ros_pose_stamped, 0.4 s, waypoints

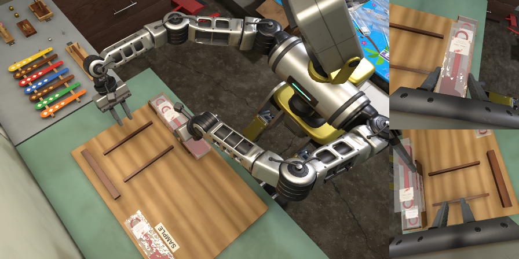R 554 -332 119, -3 50 -86, 100 5 0, 28. L 400 -197 86, 1 -50 -86, -100 -3 0, 61. Base. Camera 713 214 1065, -31 -35 -88, -80 60 4
right_pose: {position: {x: 0.5540, y: -0.3319, z: 0.1192}, orientation: {x: -0.664, y: -0.701, z: -0.178, w: 0.190}}
right_gripper: {position: 0.0280}
left_pose: {position: {x: 0.4002, y: -0.1974, z: 0.0858}, orientation: {x: 0.691, y: -0.674, z: 0.188, w: 0.181}}
left_gripper: {position: 0.0614}
base: {forward: 0.0000, left: 0.0000, turn_left: 0.000}

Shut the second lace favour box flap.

right_pose: {position: {x: 0.5558, y: -0.3331, z: 0.1192}, orientation: {x: -0.667, y: -0.698, z: -0.179, w: 0.189}}
left_pose: {position: {x: 0.3905, y: -0.2560, z: 0.0844}, orientation: {x: 0.691, y: -0.674, z: 0.188, w: 0.181}}
left_gripper: {position: 0.0565}
